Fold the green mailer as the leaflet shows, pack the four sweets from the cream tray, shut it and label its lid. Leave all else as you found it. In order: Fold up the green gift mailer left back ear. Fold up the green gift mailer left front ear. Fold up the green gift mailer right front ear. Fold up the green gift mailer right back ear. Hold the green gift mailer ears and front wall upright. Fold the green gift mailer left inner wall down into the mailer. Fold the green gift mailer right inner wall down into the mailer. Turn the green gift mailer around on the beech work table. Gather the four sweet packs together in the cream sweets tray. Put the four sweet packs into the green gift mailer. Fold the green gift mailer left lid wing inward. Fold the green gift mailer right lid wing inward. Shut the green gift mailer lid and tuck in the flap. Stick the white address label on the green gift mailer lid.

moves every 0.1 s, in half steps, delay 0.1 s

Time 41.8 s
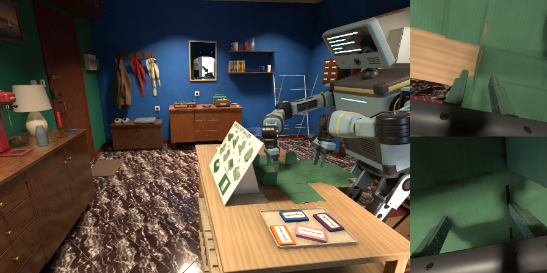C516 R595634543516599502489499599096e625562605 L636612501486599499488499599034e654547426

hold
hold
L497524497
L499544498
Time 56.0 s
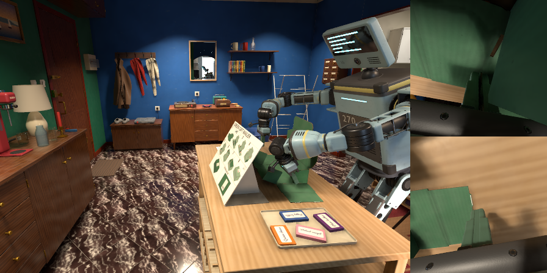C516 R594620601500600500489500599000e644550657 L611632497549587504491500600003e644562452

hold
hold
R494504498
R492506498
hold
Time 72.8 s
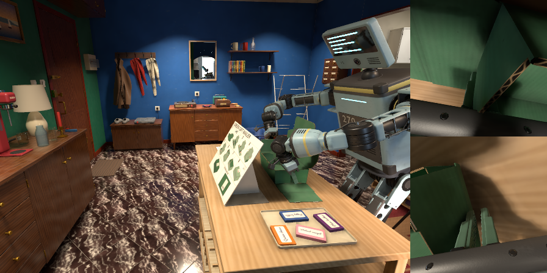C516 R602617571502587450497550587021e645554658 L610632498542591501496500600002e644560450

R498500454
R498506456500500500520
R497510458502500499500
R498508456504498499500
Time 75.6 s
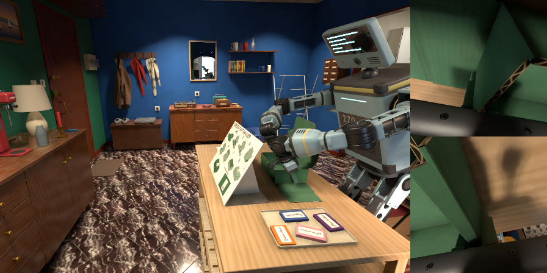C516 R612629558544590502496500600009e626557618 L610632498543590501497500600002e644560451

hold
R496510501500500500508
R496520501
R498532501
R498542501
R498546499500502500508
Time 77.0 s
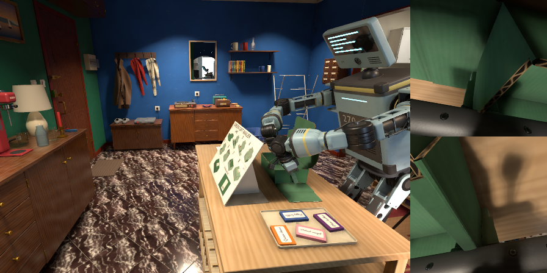C516 R610633558539592502496500600010e626558618 L610632497543590501496501600008e644560451

L502498507502502492492
R508536500498502485508 L481464503
L457426496
L454412495500498506500
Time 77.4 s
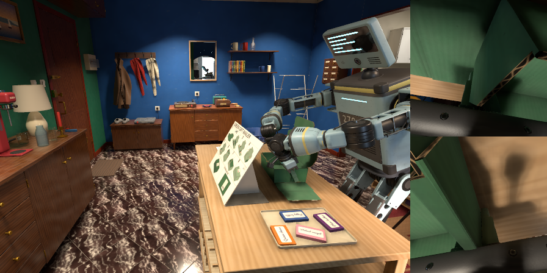C516 R610633557538592500497501600010e626558619 L607624497546589501497500600006e642556453

L466424497500498516511
L477436492499500527500
L487448480499500533500
L495470451499500533500
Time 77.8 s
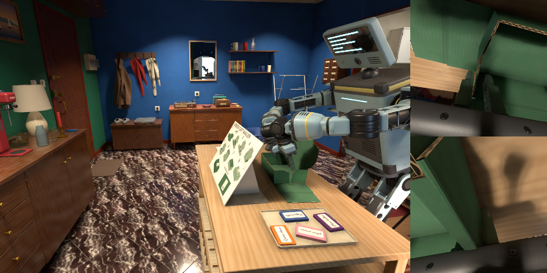C516 R610633557538592500497501600009e626558619 L603609495528596500497500600017e644546444

L500490425500500531493
L503506407500500529500
L505516400499500525491
L505528400500500516500
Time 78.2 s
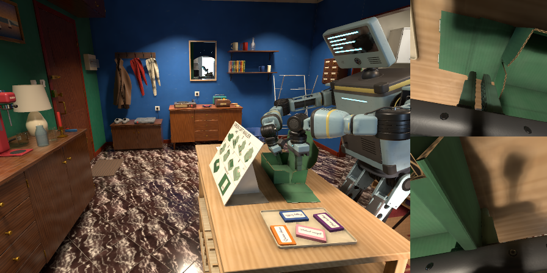C516 R610633557538592501497501600009e626558619 L604608478507600500497500600006e653544428

L502540403501500511494e556506441
L499550406
L499552415
L498534448
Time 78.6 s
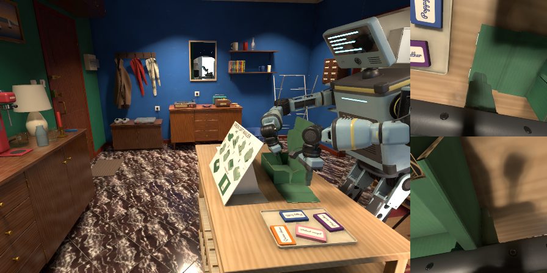C516 R610633557538592501497501600009e626558619 L606616457500600500497500600000e665545414

L495512482
hold
L496502501498500499500
hold
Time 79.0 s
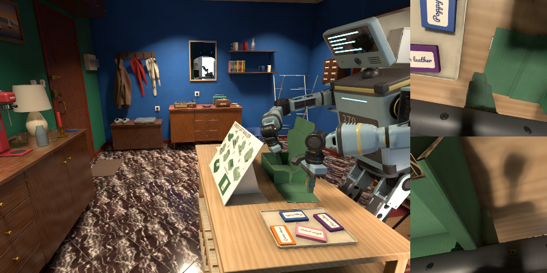C516 R610633557538592500497501600009e626558619 L605619452500600500497500600000e668547412

L494508500
L492528500
L488550499
L486562498
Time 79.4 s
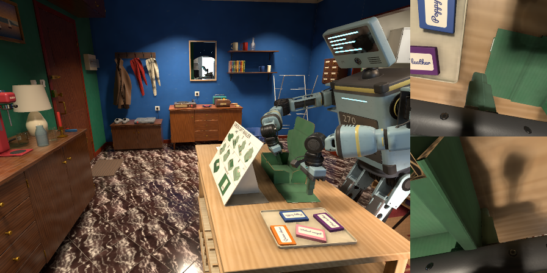C516 R610633557538592501497501600009e626558619 L605624452500600500497500600000e667549413

L487560496
L492546500
L495530505
L496516513
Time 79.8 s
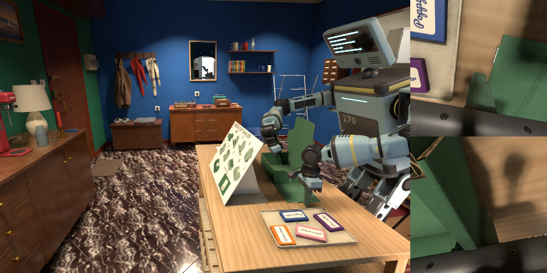C516 R610633557538592501497501600009e626558619 L603634452500600500497500600000e666554415

L496506520
L497502518
L495496511
L495484509
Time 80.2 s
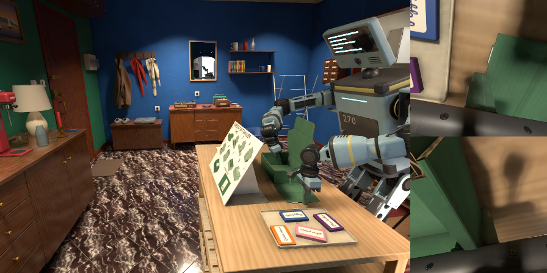C516 R610633557538592501497501600010e626558619 L603633454500600499497501600000e665554416

L495472511
L495466517506502500500
L494464521511502499500e502482492
L495468526519500499500e507486490
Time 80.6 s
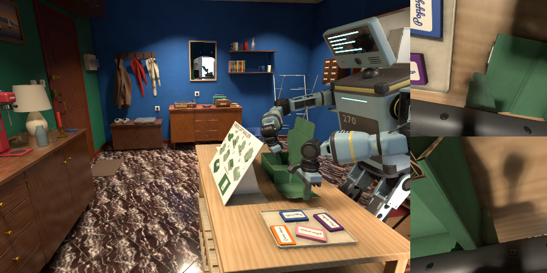C516 R610633557538592501497501600010e626558619 L603626455500600502497498600000e665551415

L494474527527500501500
L495480532533500501500
L494490536535500502500
L494516544535500500500
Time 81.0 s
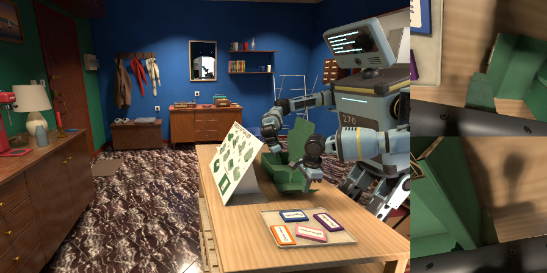C516 R610633557538592501497501600010e626558619 L603621459499598520497480598000e668550412

L494542550537500500500
L494552544537500500500
L495550538533500501500
L497548534519500499500
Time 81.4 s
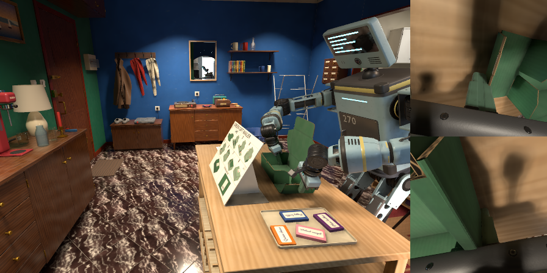C516 R610633557538592501497501600010e626558619 L603630469499588548498452588000e671560413

L492516521
L495490511
L498480508
L495470511
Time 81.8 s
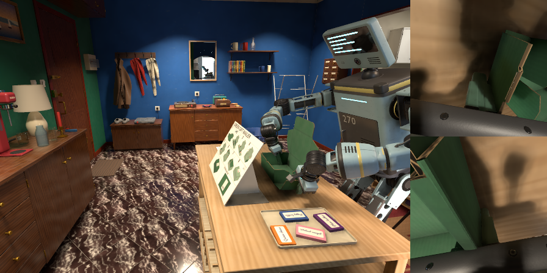C516 R610633557538592500497501600009e626558619 L603630472499587550498450587000e670561414

L495464517
L495460526
L493460531500500500510
L493464540500500500509
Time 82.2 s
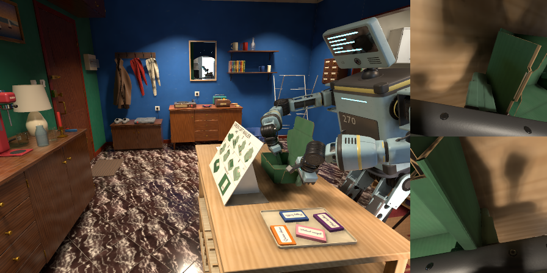C516 R610633557538592500497501600009e626558619 L603620477498587550498450587000e669557413

L494470544501500498522
L493480546
L493490548500500500531e479490515
L493498546500500500500
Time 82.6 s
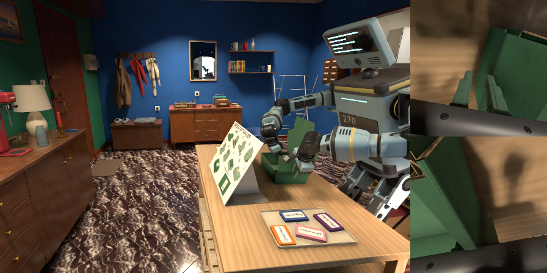C516 R610633557538592500497501600009e626558619 L602615487499587549498451587035e665555416

L494504542500500500520
L495508540496500499500
L495510546496500499500
L496514536496502499500
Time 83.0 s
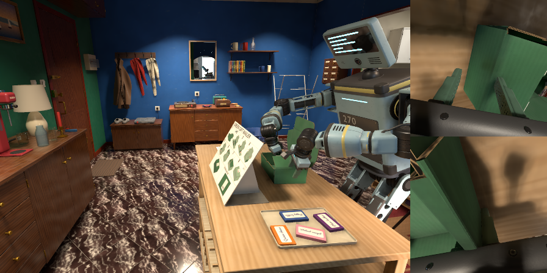C516 R610633557538592501497500600010e626558619 L602615495498588548497452588055e661555420

hold
hold
L498508501
hold
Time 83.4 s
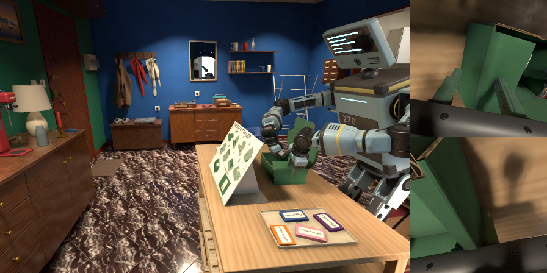C516 R610633557538592501497501600009e626558619 L602615496498588547498453588055e660555421

R510536507502500484490 L498508501499500498500
L509510511485504487500
R510536507502500484510 L526512526468510474500
R510530507502500486504 L529516529454512464500
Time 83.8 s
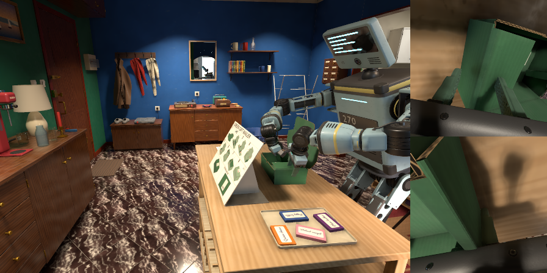C516 R610633557538592501497500600011e626558619 L605616499508592537497463593056e655553426

R510522507500500484514 L521520521447510460503
R510514507 L515526513452508466500
R509510507 L512534503461506475500
R507508506 L509538496478502481497
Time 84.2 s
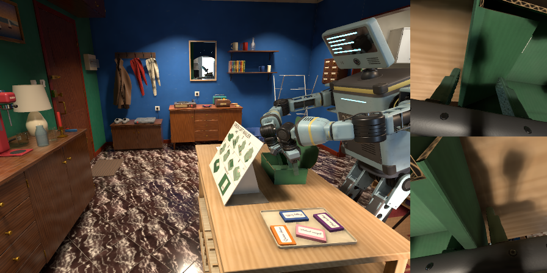C516 R610632557541591501496500600025e626558619 L608621502532595504497496600059e643551446

R505510505500500492500 L508538492492500485489
L509534490498500485500
L509528490500500485492
L505518489499500489500
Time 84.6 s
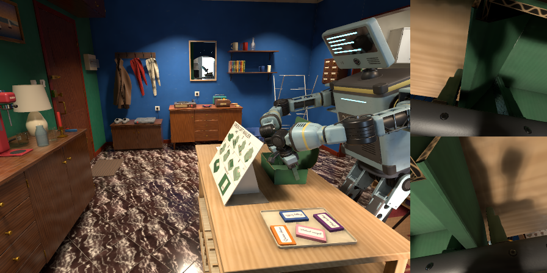C516 R611632557542591502496500600025e626558618 L610627501541591501497500600041e642554450

L502510486499500496482
L500504484
R503512503 L499502481498502499490
L499504483498500499490
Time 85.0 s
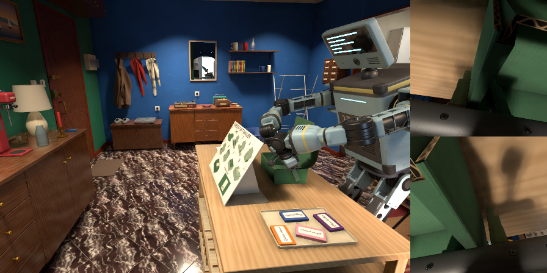C516 R611632557542591502496500600025e626558618 L611628499544590502497499600023e643556450

L499504487498500499490
L500504492496500499491
L500502494496500499493
L499502498498500499495
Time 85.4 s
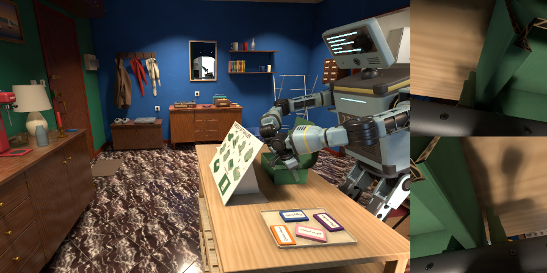C516 R611632557542591502496500600025e626558618 L611628497544590502497499600009e643556449

L499502498498500499495
hold
hold
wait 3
L499510498500500500508
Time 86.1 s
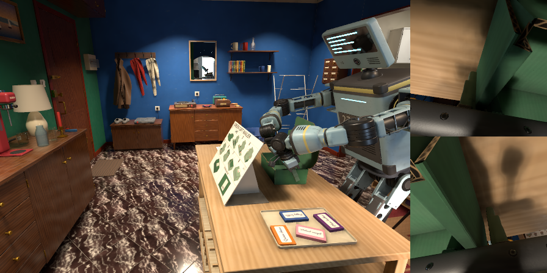C516 R611632557542591502496500600025e626558618 L611628497544590501497500600009e643556449

L499520498
L499530498500500500508
L501538498500500500508
L501538498
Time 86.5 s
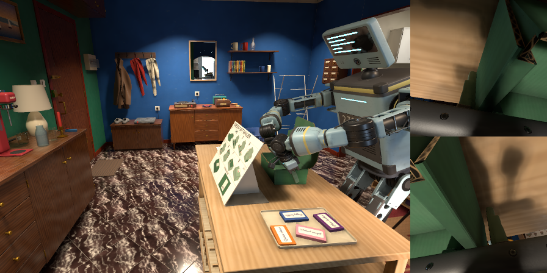C516 R611632557543590502496500600025e626558618 L610631497542591501497500600010e643557450

L505542497
L507540498
hold
hold
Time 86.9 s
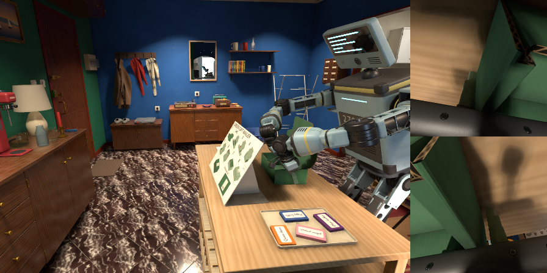C516 R611632557543590502496500600025e626559618 L609632497538592501497500600009e643557449

hold
hold
hold
R485476502500502500503 L511526499500500485510
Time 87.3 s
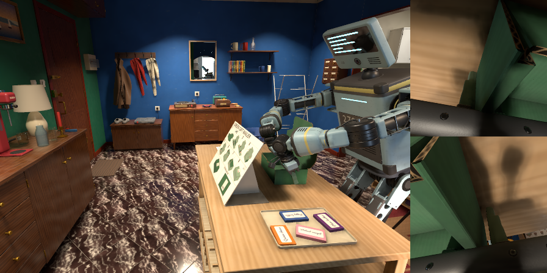C516 R611632557543590502496500600025e626559618 L609632497538592501497500600009e643557449

R469438500500502506506 L511518499500500485516
R452416493499502512500 L511508499
R446420491500502516504 L509502498
R438426493500502521500
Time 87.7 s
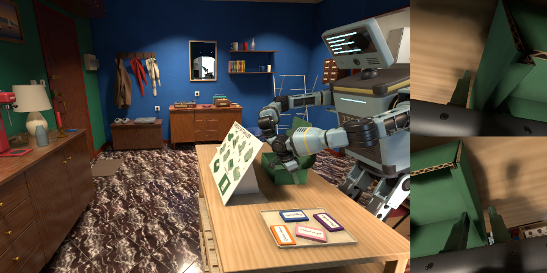C516 R602617557535594501497500600035e624550619 L610631497541591501497500600025e643557449

R437434501498494522504 L502498501500500494503
R467460522496468515500 L490464499500500500500
R498486543496440507503e506478529 L471424500500500508505
R514496552495428505500 L452410501500500515500
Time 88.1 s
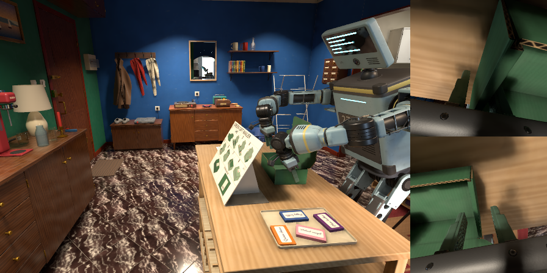C516 R594607561523597505474501596042e624542621 L607622497539592501497501600033e643552448

R514496552495426505503 L444420501501502519500
R514498552497426503500 L446440499501516519500
R513496549497426503503 L455458498503532518500
R513496549495426505500 L471478498505550512500e495476511
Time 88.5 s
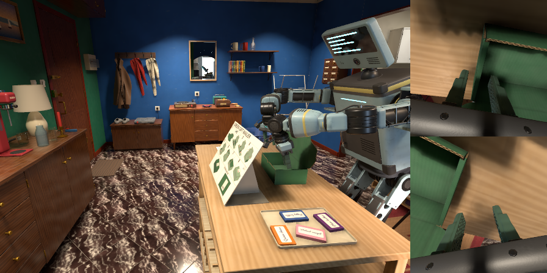C516 R597605572514598512426503567048e627540631 L596608496526597498510500600033e641543450

R515496550495426505503 L486494498506566508503
R515496550495426503500 L494502500505574505500
R513496549496426501503e528488549 L496502499505574505500
R511496549496426501500 L498502499505576505500
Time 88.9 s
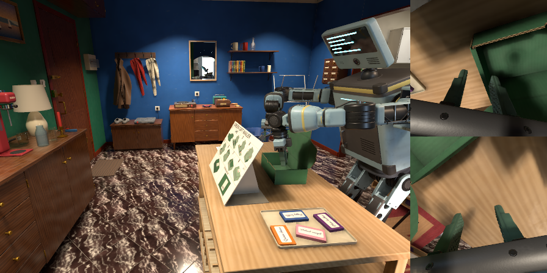C516 R601604583504599513401502516054e633538643 L593607496517598490559498580036e641541451

R513494549494426500503 L498504499505576504500
R516496548494426498500 L498506501506576502500
R513494549495426496503 L496504501508578502500
R513496549495426495500 L496504499508578502500
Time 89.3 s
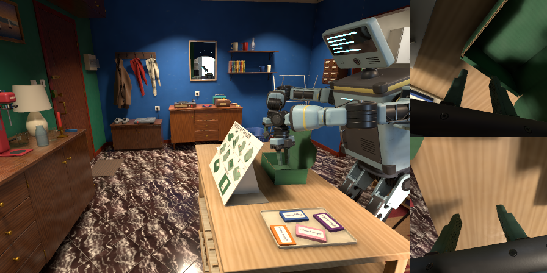C516 R604602594498600509408502460060e642538655 L593607496508599487594497533036e642540449

R513496549497426495503 L496504499506578502500
R513494549497426495500e542494543 L496502501506576500500
R513494549495426495503e544492542 L496502501507576498500
R513494549495426495500 L498504501507578498500
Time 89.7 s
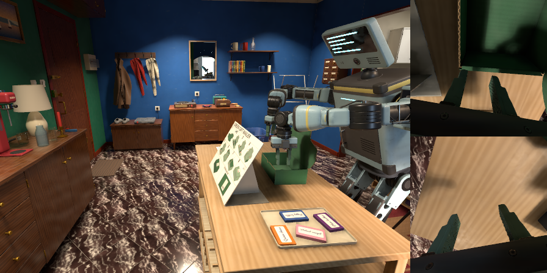C516 R607601605498600505444503417066e651537665 L592608496500599489597497475036e643540445

R513494549495426496503 L498502501507578498500
R515496550495426495500 L498504499505578495500
R516496548497432495500 L496504501505576495500
R508496529499458498500 L496506501505576495500
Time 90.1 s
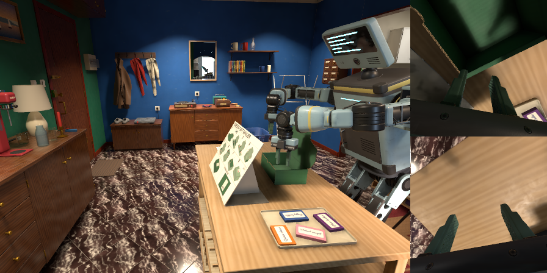C516 R609599615500600501490501400069e659537671 L591608496498600494571497430036e644541444

R502498509 L498506499505574495500e501500496
R498500499500498500500 L498508499505572495500
L498512499505566495500
R500502500 L500528500503550497500
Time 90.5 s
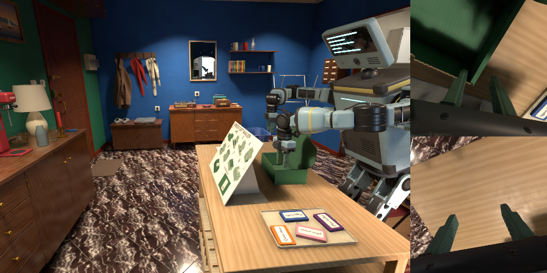C516 R610599617500600500503500400069e662538673 L590610497500600499517499401036e644542443

L500546500501532498500
L500562500
L501564498500504500500
R500500500 L502540501
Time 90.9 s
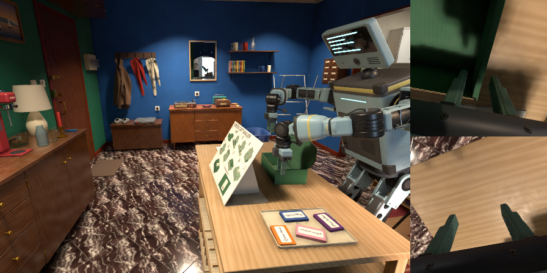C516 R610599617500600500503500400069e662538673 L590622496501600499502499400036e644549444

L500514500500500500463
L500502500
hold
hold
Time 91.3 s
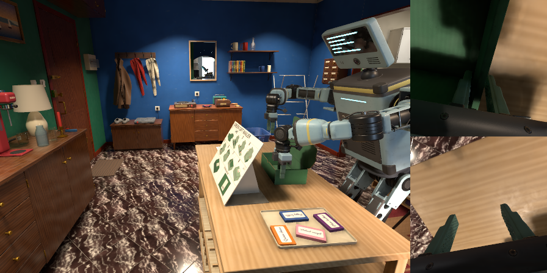C516 R610599617500600500503500400069e662538673 L591623496501600499502499400009e644550444

hold
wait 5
R502498501 L502498501
R502498499 L504498501
hold
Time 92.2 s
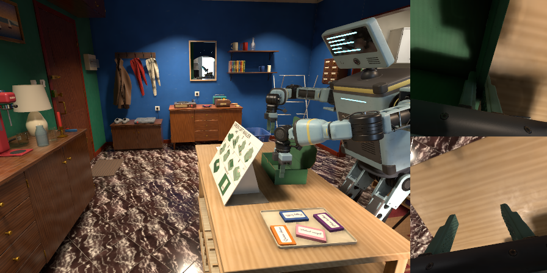C516 R610599617500600500502500400069e662538673 L591623496501600500502500400009e644550444

hold
L514500496500488500500
L528500489500476500500
L544500485500464500500
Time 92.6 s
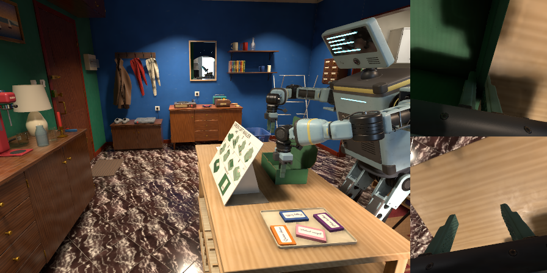C516 R610599617500600500502500400069e662538673 L593623496501600500509500400009e645549441

L557500483500452500500
L562500486500448500500
L562500493501448498500
L562500501501450498500e516494471
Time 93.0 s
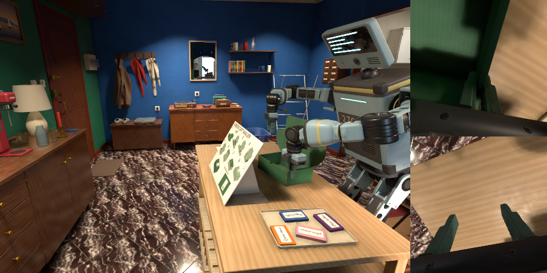C516 R610599617500600500502500400069e662538673 L605623493500600500543500410009e650549432

L561500505501448498500
L560500509499448498500
L556500514500448500500
L553500519500448500500
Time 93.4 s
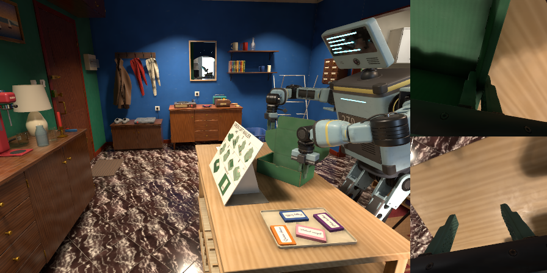C516 R610599617500600500502500400069e662538673 L619623494500600500575500434009e653549427

L551500525501448498500
L548500530501450498500
L545500533499450498500
L540500536498448499500
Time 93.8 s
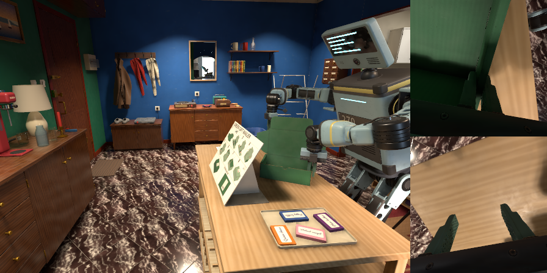C516 R610599617500600500502500400069e662538673 L630623500500600501595500468009e653552429

L533500538500448500500
L530500542501448498500e486512529
L525500544501448498500e483512532
L519500545500448500500e481514536
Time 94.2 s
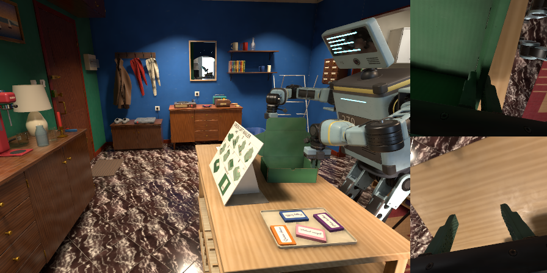C516 R610599617500600500502500400069e662538673 L636623508500600501600500503009e651554433

L514502546498448499500
L508498546501448498500
L503500547501450498500
L496500545500450500500
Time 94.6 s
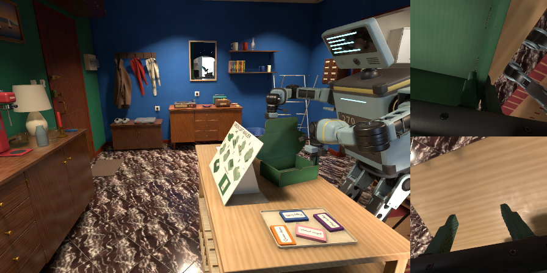C516 R610599617500600500502500400069e662538673 L639623518500600501591500542009e647558441

L491500545500448500500
L486500542500448500500
L480500540501448498500
L475500537501448498500
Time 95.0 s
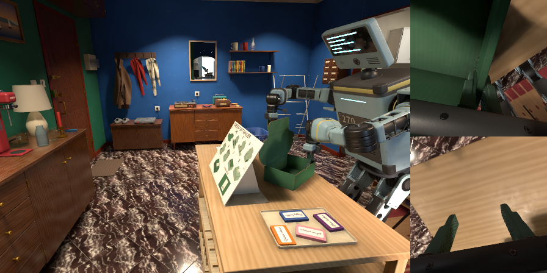C516 R610599617500600500502500400069e662538673 L637623529499600501564500577009e644563453

L471500536500448500500
L468500533500448500500
L466500526500452500500
L470500519500460500500
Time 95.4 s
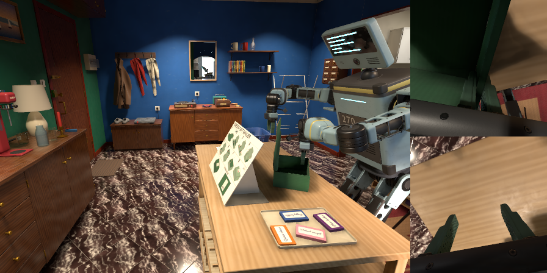C516 R610599617500600500502500400069e662538673 L630623536500600500529500596009e642565460

L478500512502472501500
L488500505502486501500
L496500501500496500521
hold
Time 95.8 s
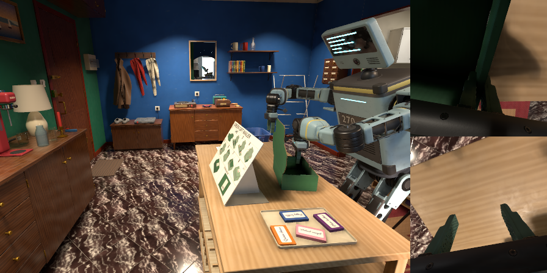C516 R610599617500600500503500400069e662538673 L626623538499600501511499599010e642565462

hold
L500500500
L500494500
L500456500
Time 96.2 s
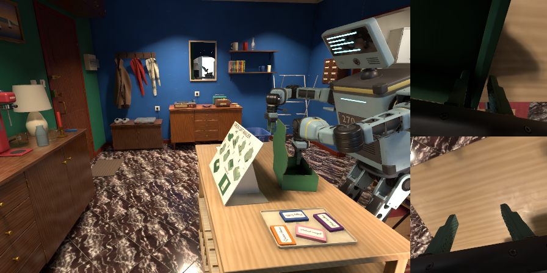C516 R610599617500600500502500400069e662538673 L626623538499600500511500599030e642565462

L498420499500500500506
L499414487500504500500
L500430469498510499506e496454472
L498458439498522499500
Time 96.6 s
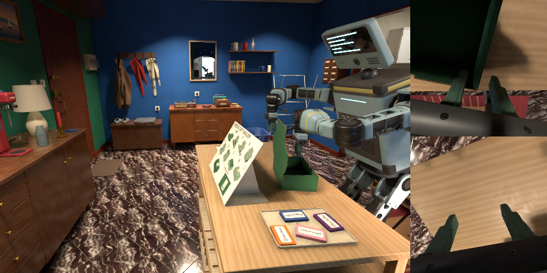C516 R610599617500600500502500400069e662538673 L626607536499600501513500599041e640556459

R502500492 L498484412501532498506
R511502453501496498500 L501498401501536498500
R521502412500492500500e450492465 L500498398500536500505
R524504394500492500500e438490454 L498498398500536500500
